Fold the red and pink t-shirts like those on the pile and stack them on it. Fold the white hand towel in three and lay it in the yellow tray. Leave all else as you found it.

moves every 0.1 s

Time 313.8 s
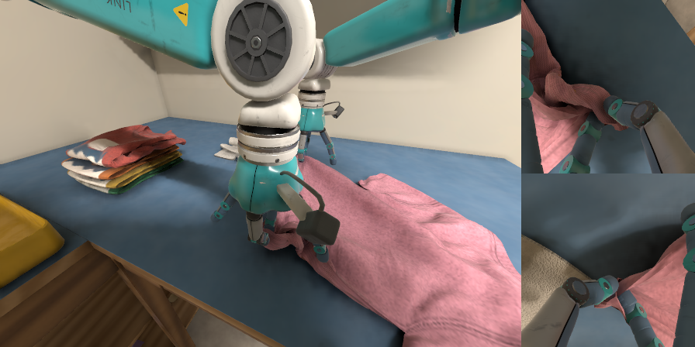C531 R528552354500600501462501407000t500502621i576500622m500516621r424500622e565479295 L500551291500600500462500407000t500504624i577500622m500491627r417500619e434473301 E503532

L497499494
L497499494
L496499494
L496499494
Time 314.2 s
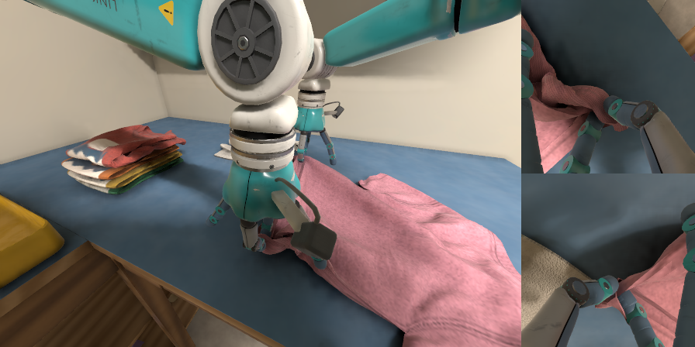C531 R528552354500600501462501407000t500502621i576500622m500516621r424500622e565479294 L499551289500600501462501407000t500504624i577500622m500491627r417500619e433473301 E503532

L496500494
R500498499 L500499500
L502498501
hold
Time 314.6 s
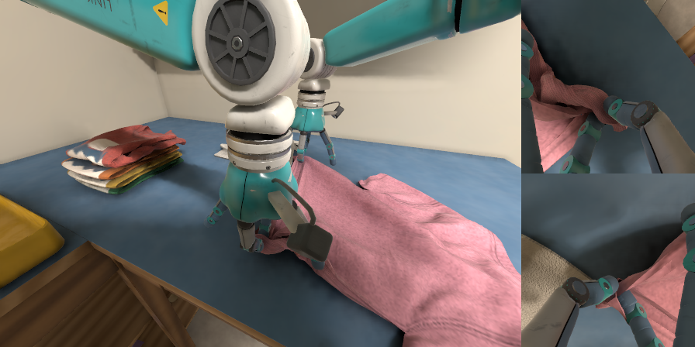C531 R528552354500600500462501407000t500502621i576500622m500516621r424500622e565479295 L499551289500600501463501407000t500504624i577500622m500491627r417500619e433473301 E503532

hold
hold
hold
hold
R499501501 L499501500
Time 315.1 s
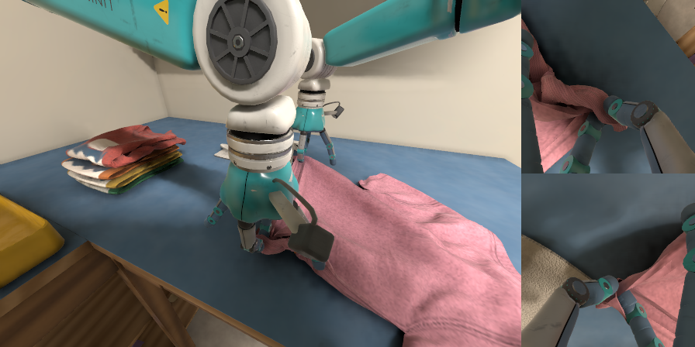C531 R528552354500600501462501407000t500502621i576500622m500516621r424500622e565479295 L499551288500600501463501407000t500504624i577500622m500491627r417500619e433473301 E503532

R497504502 L498503501
R496506502 L497503502499500500500
R496505502 L497503502
R496505503 L497503501
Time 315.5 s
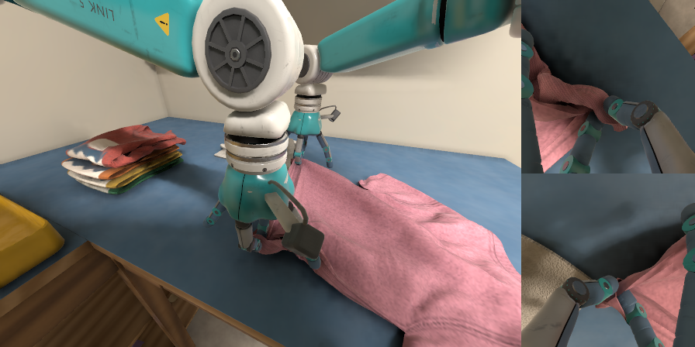C531 R526554355500600501462501407000t500502621i576500622m500516621r424500622e561481294 L498553290500600500463500407000t500504624i577500622m500491627r417500619e432474301 E503532

R495505503500499500500 L497503501
R495505502 L497503502
R496505502 L497503502
L498502501
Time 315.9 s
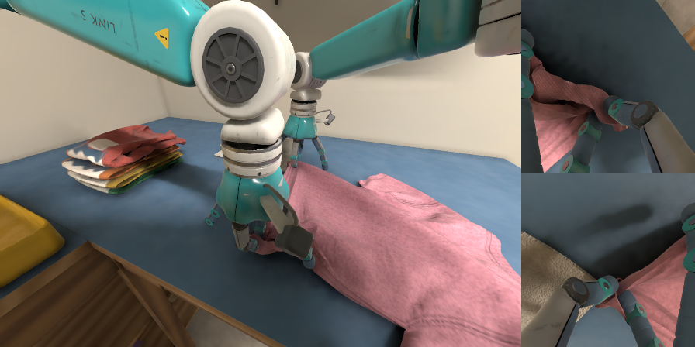C531 R524557356500600500463500407000t500502621i576500622m500516621r424500622e553485292 L497554291500600500463500407000t500504624i577500622m500491627r417500619e431475300 E503532

R499500499500500500500
hold
hold
Rt500520482
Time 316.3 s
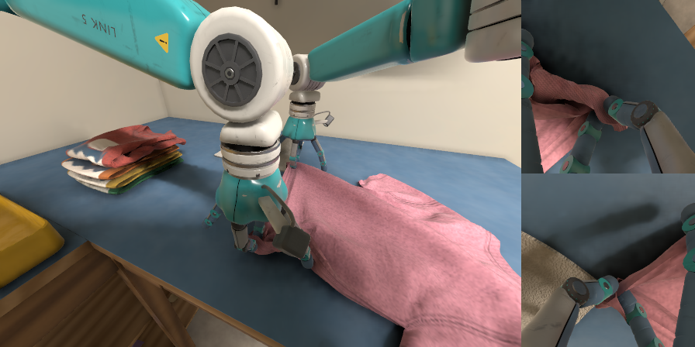C531 R524557356500600500463500407000t500502621i576500622m500516621r424500622e552486292 L496555291500600500463500407000t500504624i577500622m500491627r417500619e431475300 E503532

Rt500510490i505500497m500476485r495500498
Rt500487500i512500493m500496497r488500494
Rt500472503i519500487m500512502r484500491
Rt500473503i516500489m500517503
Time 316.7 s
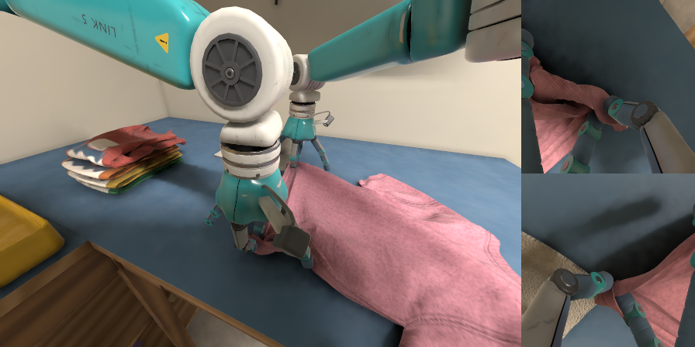C531 R524558356500600500463500407012t500491621i586500616m500516621r414500617e552485292 L496555291500600500463500407000t500504624i577500622m500491627r417500619e431475300 E503532

Rt500478502m500518503r492500494
Rt500491500m500512501r494500495
Rr495500496
Ri501500499m500499500
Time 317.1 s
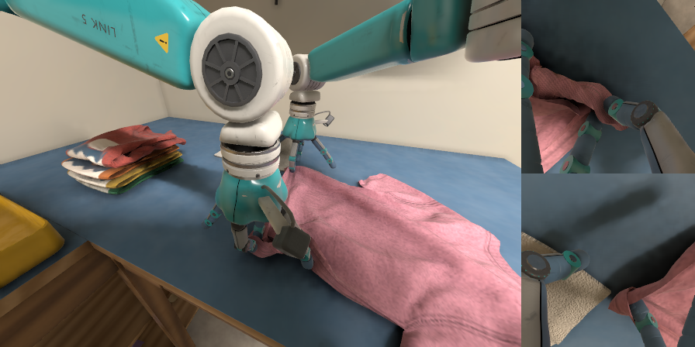C531 R524557356500600500463500407050t500471623i595500609m500534624r405500610e552485292 L496555291500600500462500407000t500504624i577500622m500491627r417500619e431475300 E503532

Rm500496500
hold
R500497499
R500494499m500498499
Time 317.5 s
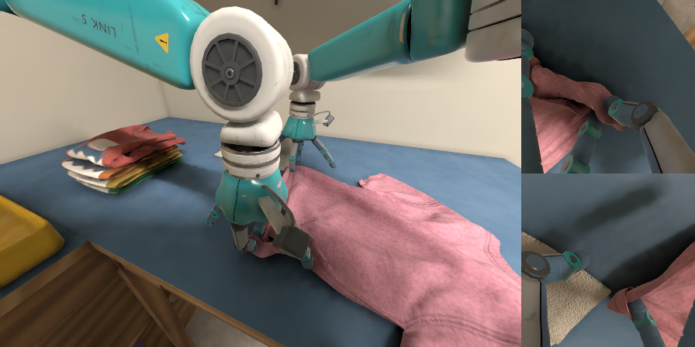C531 R524557356500600500463500407047t500471623i596500608m500531624r404500609e552485292 L496555291500600500462500407000t500504624i577500622m500491627r417500619e431475300 E503532

R500488499
R500481499m500499500
R501472497m500499500
R501466493
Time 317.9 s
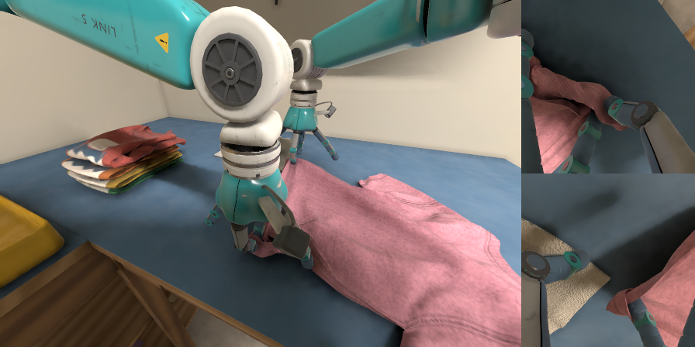C531 R524550356500600500463500407046t500471623i596500608m500530623r404500609e558480294 L496555291500600500462500407000t500504624i577500622m500491627r417500619e431475300 E503532

R502463484e536468505
R504464475m500498500
R506469466
R507476463m500499500
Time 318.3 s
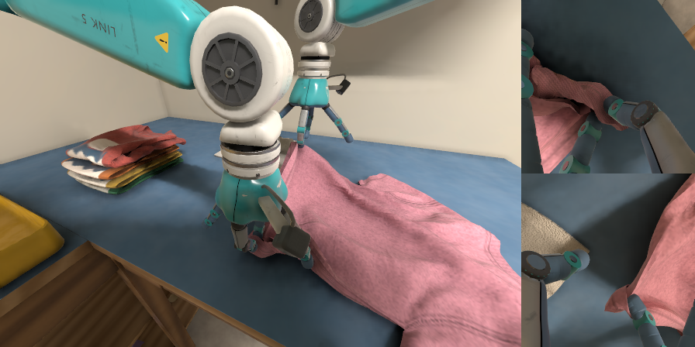C531 R525537349500600501463501407045t500471623i596500608m500529623r404500609e575467295 L496555291500600500463500407000t500504624i577500622m500491627r417500619e431475300 E503532

R505486474
hold
hold
hold
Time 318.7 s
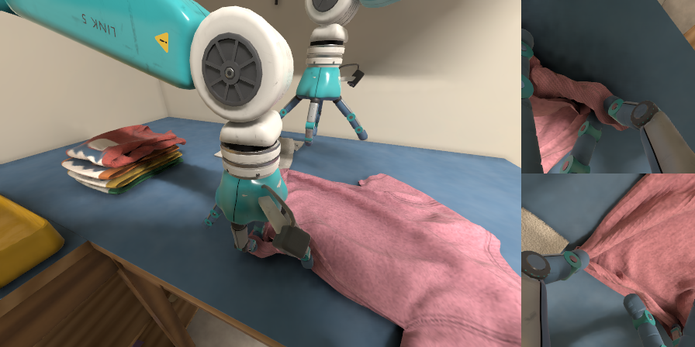C531 R527533340500600500463500407045t500471623i596500608m500529623r404500609e581463294 L496555291500600500463500407000t500504624i577500622m500491627r417500619e431475300 E503532

hold
hold
hold
L499498499
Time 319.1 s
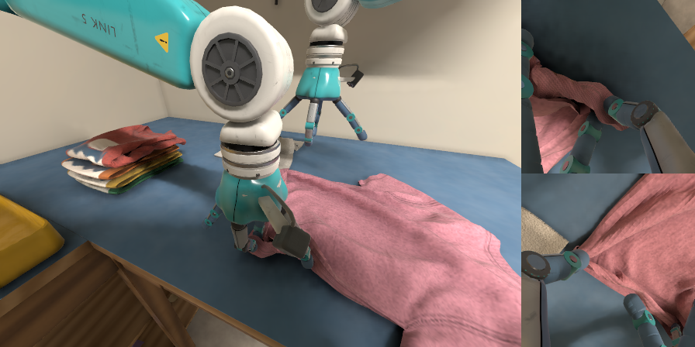C531 R527533340500600500463500407045t500471623i596500608m500529623r404500609e581463294 L496555291500600500463500407000t500504624i577500622m500491627r417500619e431475300 E503532

B500500498
R502498498 L499499499500499500500 B500500496
R504498498500501500500 L498499499 B500500492
R506498498 B500500490
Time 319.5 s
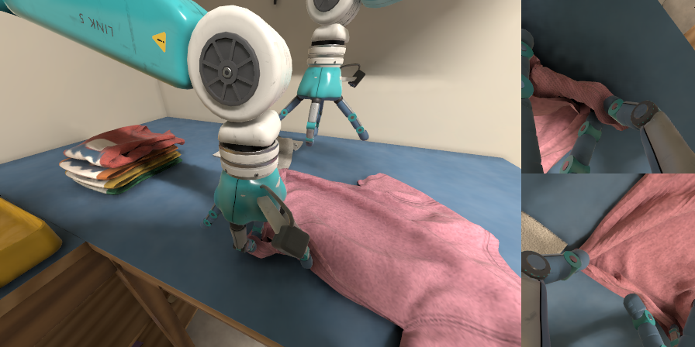C531 R528533340500600500462500407045t500471623i596500608m500529623r404500609e582463294 L496555291500600500463500407000t500504624i577500622m500491627r417500619e430475300 E503532

R506498497500501500500 L497498499500499500500 B500499488
R505499497 L496499499500498500500 B500499486
R505499498501501500500 L495499499500498500500 B500499484
R505499498 L494499499500498500500 B500498483
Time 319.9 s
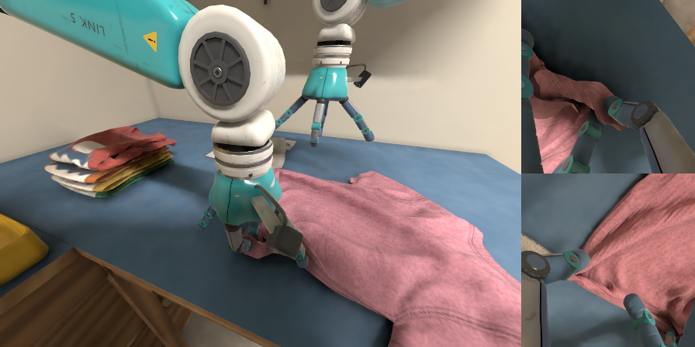C531 R530533339500600500462500408045t500471623i596500608m500529623r404500609e585463293 L495555291500600500465500406000t500504624i577500622m500491627r417500619e429475301 E503532

R505498498500501500500 L493499498500497500500 B500497482
R504498499 L492499498500497500500 B500496480
R504498499500501500500e502496499 L492498498500497500500 B500496479
R505498498 L491498498500496500500 B500495478
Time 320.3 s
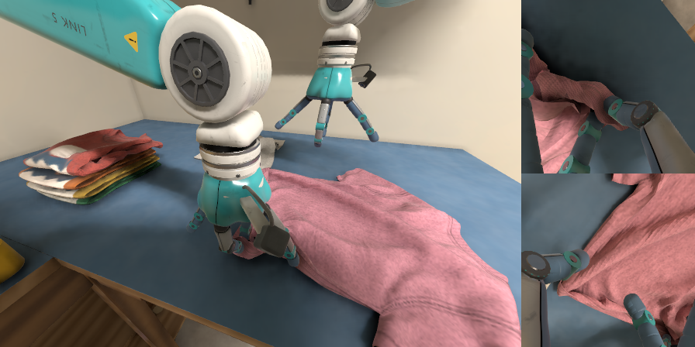C531 R532533339500600500460500408045t500471623i596500608m500529623r404500609e586462293 L491555290500600500469500405000t500504624i577500622m500491627r417500619e425475300 E503532

R504498498 L490499498500496500500 B500494478
R504500498 L490499498500496500500 B500493478
R503499499 L490499498500495500500 B499492477
R503498499500501500500 L489499497500495500500 B499491477
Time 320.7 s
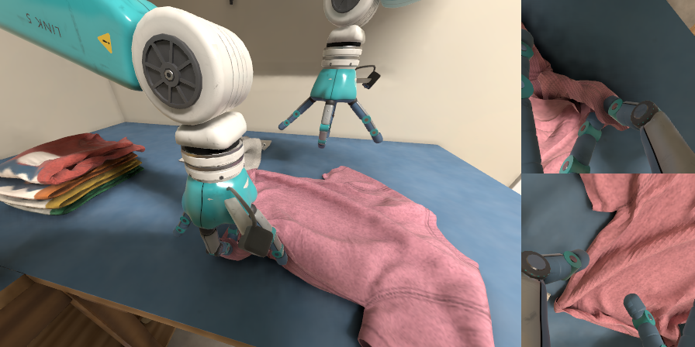C531 R534533339500600500460500408045t500471623i596500608m500529623r404500609e587462292 L487555290500600499476499403000t500504624i577500622m500491627r417500619e421475300 E503532

R503498498 L489499496500495500500 B499490475
R504499499 L490499496500496500500 B498489476
R503499499 L490499497500496500500 B498487477
R502498498 L489498496500495500500 B498487475
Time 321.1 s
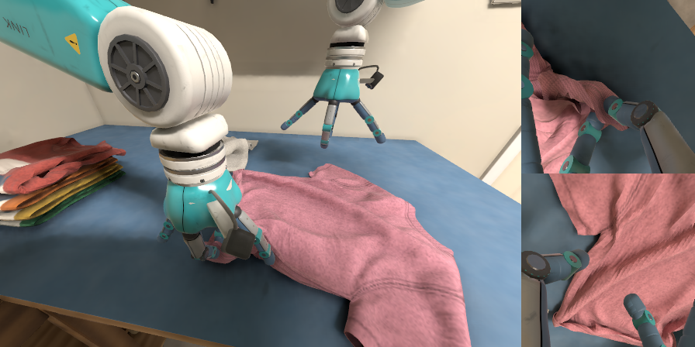C531 R535533339500600500459500409045t500471623i596500608m500529623r404500609e589462292 L482555288500600499482500402000t500504624i577500622m500491627r417500619e417474299 E503532

R503498499 L490498496500495500500 B498485477
L489499496500496500500 B498484478
L490499495500496500500 B499483479
R500498499500499500500 L491499495500496500500 B499482481
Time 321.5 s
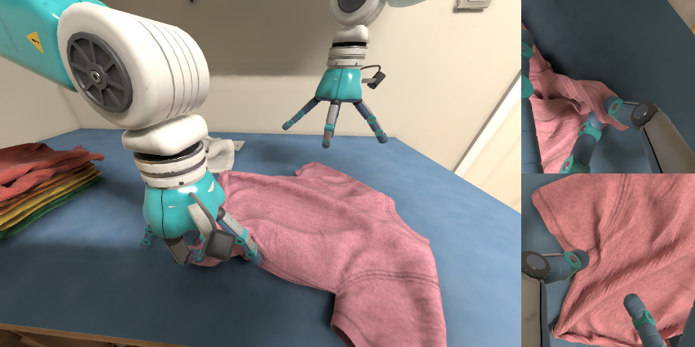C531 R536533339500600500459500409045t500471623i596500608m500529623r404500609e590462291 L478555287500600499488500401000t500504624i577500622m500491627r417500619e413474299 E503532

R499498500 L491499496500496500500 B499481484
R498498500500499500500 L491499495500496500500 B499481484
L493498495500496500500 B499480485
L494498496500496500500 B499479487
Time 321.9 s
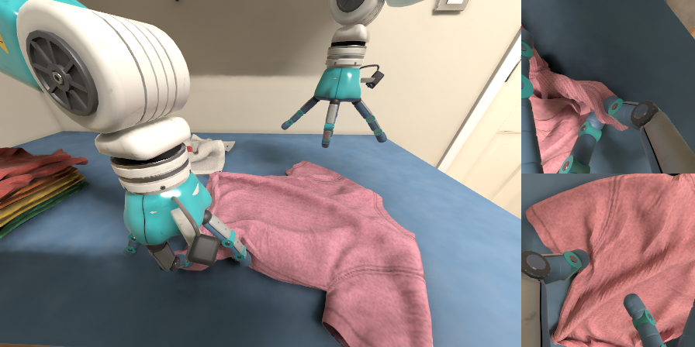C531 R536533339500600500460500408045t500471623i596500608m500529623r404500609e589462292 L474555285501600499495499400000t500504624i577500622m500491627r417500619e409474297 E503532

R499499500 L494499496 B499479488
R498499500500499500500 L495499497500498500500 B499478489
L496499497500498500500 B500478491
R497498499 L497499498
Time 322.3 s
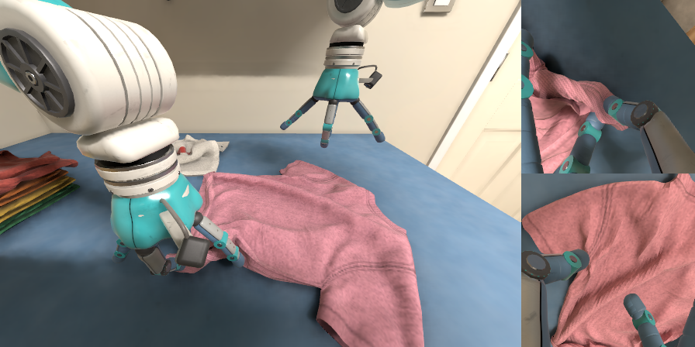C531 R535533339500600500461500408045t500471623i596500608m500529623r404500609e588462292 L472555284501600499498499400000t500504624i577500622m500491627r417500619e407475297 E503532

R496499501500499500500 L498499498500499501500 B500477499
R494498501500498500500 L497498498501498500500
R495498500 L497498497
R497499500 L498499499500499500500
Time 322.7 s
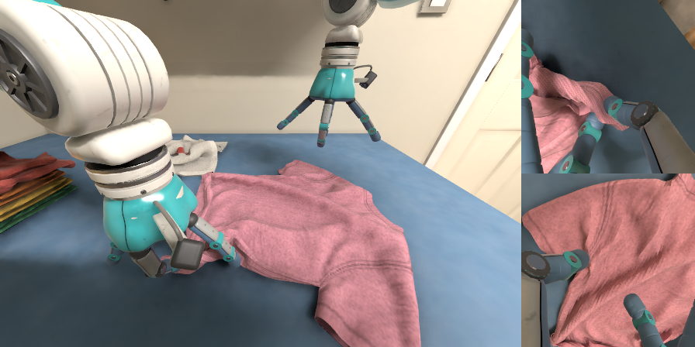C531 R533533340500600500463500407045t500471623i596500608m500529623r404500609e586463293 L471555283501600500500500400000t500504624i577500622m500491627r417500619e406475296 E503532

hold
hold
R500498499
hold
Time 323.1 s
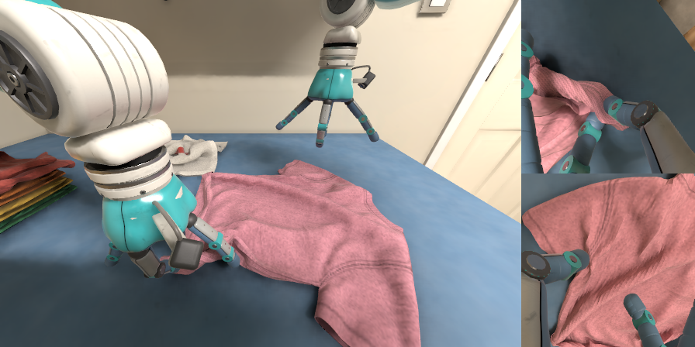C531 R533533340500600500463500407045t500471623i596500608m500529623r404500609e586463293 L471555283500600500501500400000t500504624i577500622m500491627r417500619e406475296 E503532

hold
L500501499t500474479i500500499m500541462r497500498 B500500500
L500503499t500489490i507500496m500525480r496500497
L500504498t500513499i512500493m500497494r492500494
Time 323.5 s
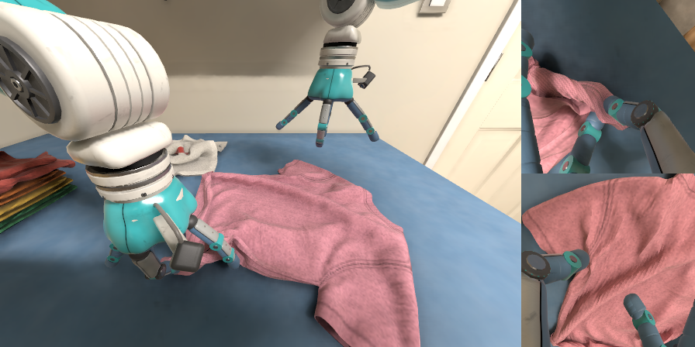C531 R533533340500600500463500407045t500471623i596500608m500529623r404500609e586463293 L471556283500600500501500400000t500504623i578500621m500491626r416500618e406475296 E503532

L500503499t500520500i515500491m500482497r487500490
L500500500t500523501i513500491m500479498
L500496499t500517501i509500493
L500487499t500507500m500491500r497500497
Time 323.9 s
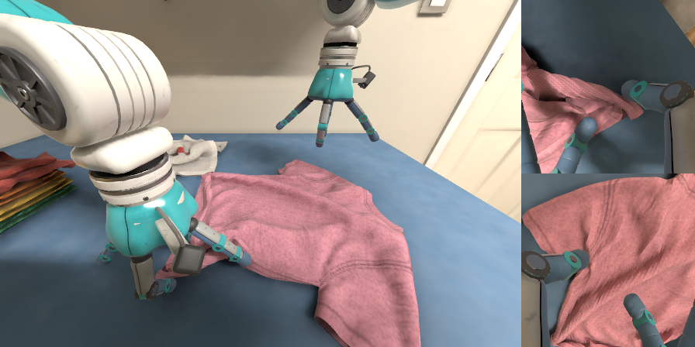C531 R533533340500600500463500407045t500471623i596500608m500529623r404500609e586463293 L471556283500600500501500400038t500526623i594500611m500474623r405500610e406476296 E503532

L500478499m500498501r498500498
L500468501r499500499
L500464502i501500499
L500475501
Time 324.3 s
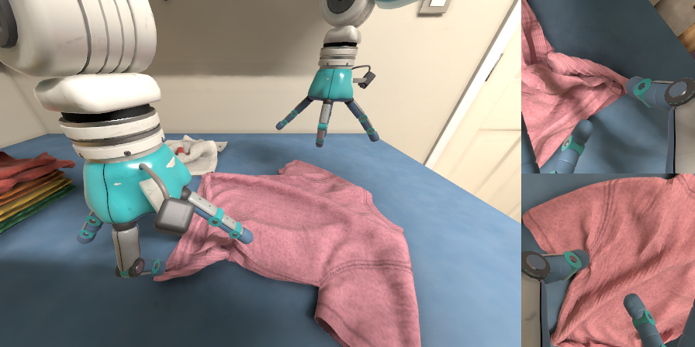C531 R533533340500600500463500407045t500471623i596500608m500529623r404500609e586463293 L471545284501600500501500400043t500528623i596500609m500472623r404500608e404468296 E503532

L499490499
L500498499
hold
hold
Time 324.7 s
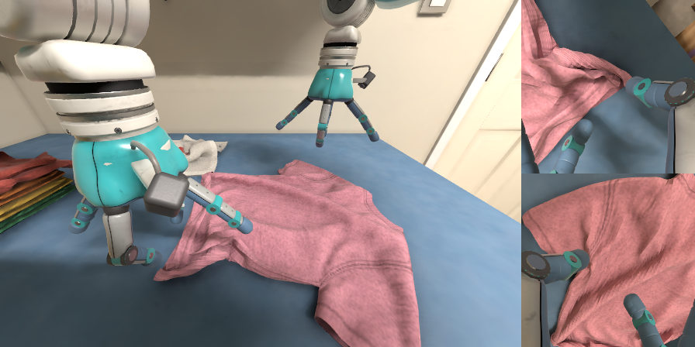C531 R533533340500600500463500407045t500471623i596500608m500529623r404500609e586463293 L471542284500600500501500400043t500528623i596500608m500472623r404500608e404466296 E503532

hold
R500498492500494500500 L493492512500496500500
R500497486500488500500 L486485524500492500500
R499497483500485500500 L483482529500490500500
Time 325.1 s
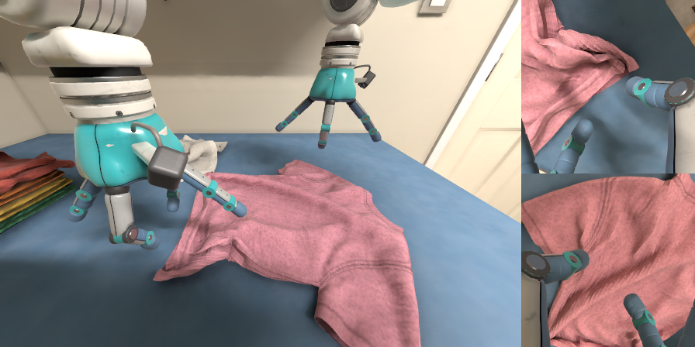C531 R533533337500600500471500404045t500471623i596500608m500529623r404500609e588462293 L468540289500600500507500400043t500528623i596500608m500472623r404500608e400464294 E503532

R499497482500485500500 L484484528500490500500
R499498482500486500500 L485486528500490500500
R499498482501486500500 L485487527500490500500
R498498481501485500500 L485488526500490500500e492492494
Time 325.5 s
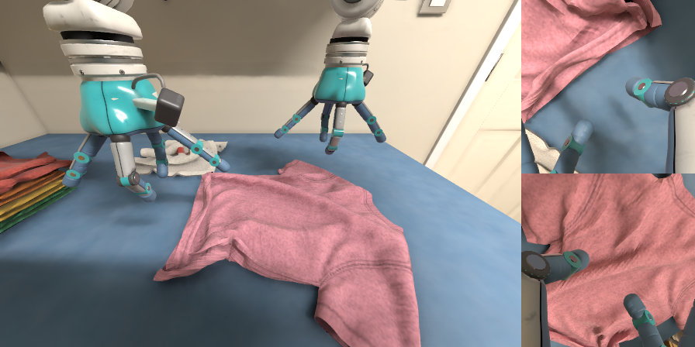C531 R532533331500600500489500401045t500471623i596500608m500529623r404500609e592461291 L462535300501600500520499402043t500528623i596500608m500472623r404500608e393460290 E503532

R498498480500485500500 L486490525500491501500e493491495
R498498480500486500500 L487492525501491501500
R498499481500486500500 L487493524501490500500
R497498481500485500500e504496498 L487494523500490500500
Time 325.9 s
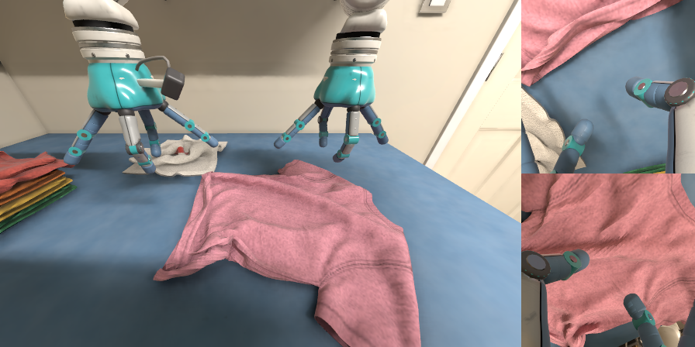C531 R531532322500600500514500401045t500471623i596500608m500529623r404500609e595460290 L455531312500600500535500406043t500528623i596500608m500472623r404500608e391457288 E503532

R497499479500486500500e501495499 L487497522500490500500
R495499479500489500500 L488498522500489500500
R493499479500492500500 L489499522500487500500
R490499479500494500500 L489501521500486500500
